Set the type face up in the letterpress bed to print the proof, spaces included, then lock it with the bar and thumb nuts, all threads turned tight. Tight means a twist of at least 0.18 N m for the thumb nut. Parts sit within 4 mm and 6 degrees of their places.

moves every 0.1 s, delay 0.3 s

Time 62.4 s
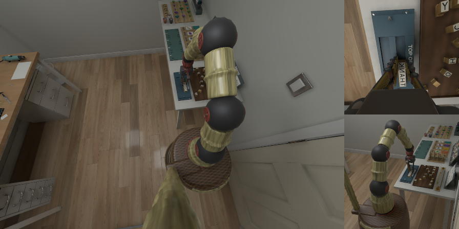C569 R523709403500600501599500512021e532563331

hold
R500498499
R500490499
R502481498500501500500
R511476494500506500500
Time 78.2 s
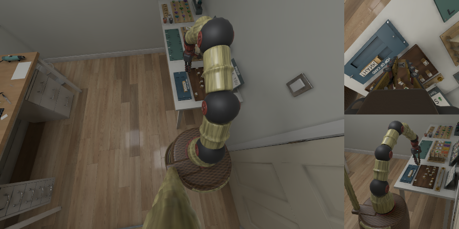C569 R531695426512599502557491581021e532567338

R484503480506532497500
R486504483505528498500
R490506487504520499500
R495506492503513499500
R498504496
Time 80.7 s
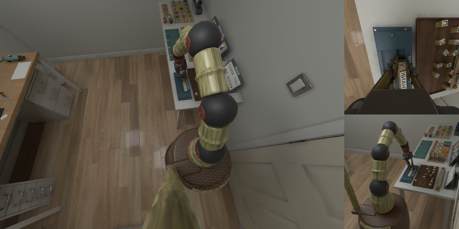C569 R520706412521598502597479512021e523567335

R504503499499500509500
R503502499499500506500
hold
hold
R500499498500500500500
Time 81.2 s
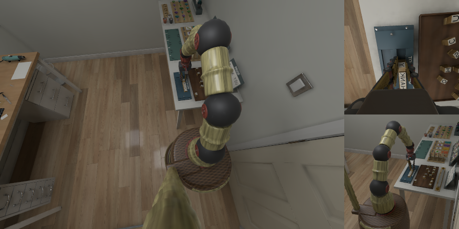C569 R521708412502600500599498512021e530566335

hold
hold
R501499499500500500510
hold
hold
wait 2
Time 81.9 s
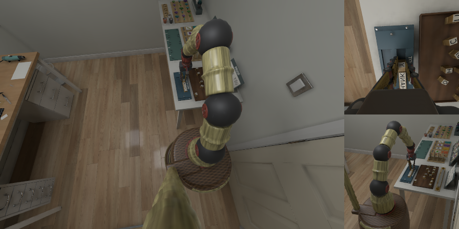C569 R521708412500600500599500512021e531566335

hold
R500494499
R500487499
R506481497500502500500
R516479493500505500500
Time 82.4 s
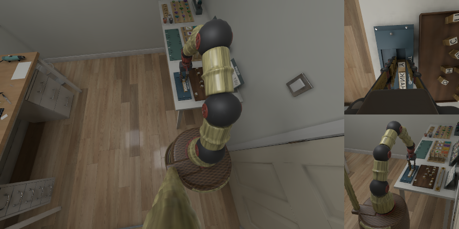C569 R521709412500600500599500512031e531566336

R528481488500510500500
R539487485500514500500
R545494483500516500500
R546498482500516500500
R544501482500516500500
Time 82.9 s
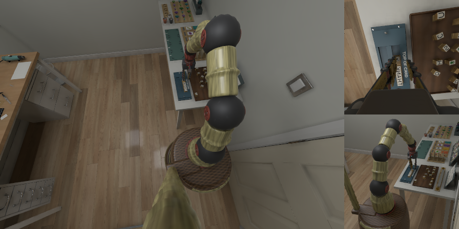C569 R528700409500600500600500504031e534560330

R541503483499515500500
R535504486499513499500
R526505490500509499500
R517506492500506499500
R511508494500504499500
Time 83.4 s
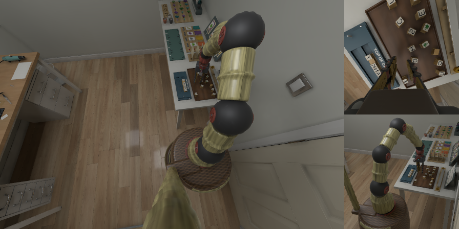C569 R551700400499600500597501474031e546556326

R506507496500503499500
R502502498500501500500
hold
hold
hold
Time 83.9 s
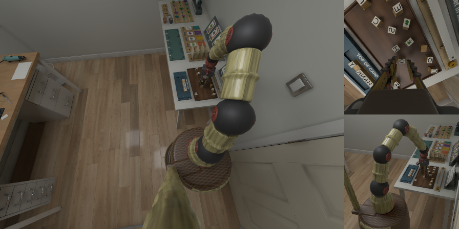C569 R561705397500600500593500463031e550558326

R499505500
R500511500
R500513499
R500511499
R500506499
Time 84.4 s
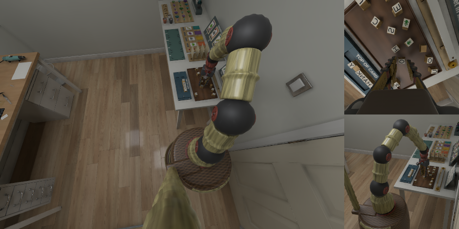C569 R561705397500600500593500463031e550559327

hold
R499498498
hold
hold
hold
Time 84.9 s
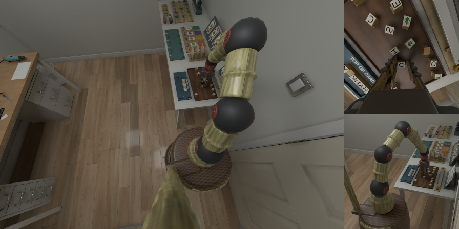C569 R561711397500600500593500463031e551562329

R500499499500501500485
hold
R499498499
hold
hold
hold
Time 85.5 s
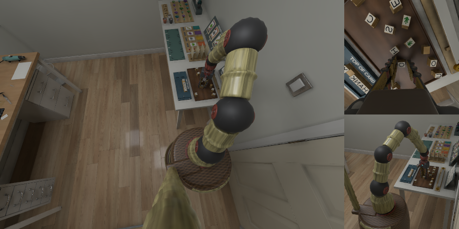C569 R561711397500600500593500462031e551562329

hold
hold
R500494499
R500487499500500500490
R499478499
